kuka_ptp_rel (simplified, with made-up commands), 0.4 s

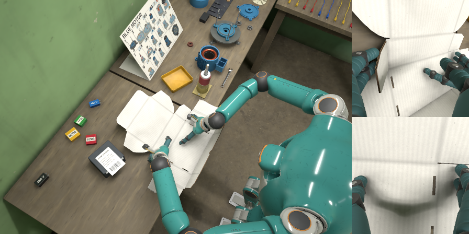R joints 66 37 -65 102 34 -81 161, 525 -70 819, 51 2 -86, 9 -100 3, 126, tips 0 -76 145, 12 74 146, -12 76 146. L joints 86 58 -85 89 104 -36 123, 580 106 896, 30 -53 -79, -21 -84 49, 93, tips 0 55 146, 12 -55 147, -12 -56 147. Torso joints 472. Base. Camera 356 508 2086, 18 -43 -89, -89 -46 5

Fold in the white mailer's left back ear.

R: PTP_REL {A1 0.23, A2 0.12, A3 0.14, A4 0.26, A5 0.02, A6 -0.23, A7 0.03}
R: GRIP(119.4)
R: SET_thumb({thumb_x 0.0, thumb_y 1.1, thumb_z 0.1})
R: SET_middle({middle_x 0.0, middle_y -2.0, middle_z 0.0})
L: PTP_REL {A1 4.20, A2 -3.40, A3 -6.81, A4 7.48, A5 -18.57, A6 7.49, A7 22.11}
L: GRIP(92.0)
SET_torso({t1 -1.1})
